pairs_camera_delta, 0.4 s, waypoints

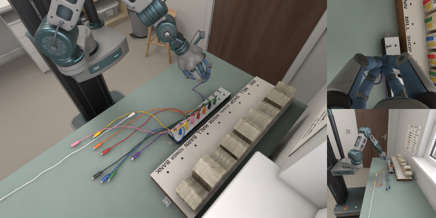R 168 -134 791, 61 51 61, -8 80 -60, 0, tips 0 -7 157, 10 0 158, 0 12 157, -14 0 156. Camera 1404, -5 -60 -80

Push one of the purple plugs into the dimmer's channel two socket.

position x=+57 y=-3 z=+25 rotation rx=-4.4 ry=+4.2 rz=-0.8 thumb thumb_x=+0 thumb_y=+21 thumb_z=-14 index index_x=-33 index_y=+0 index_z=-24 middle middle_x=+0 middle_y=-30 middle_z=-21 ring ring_x=+29 ring_y=+0 ring_z=-20
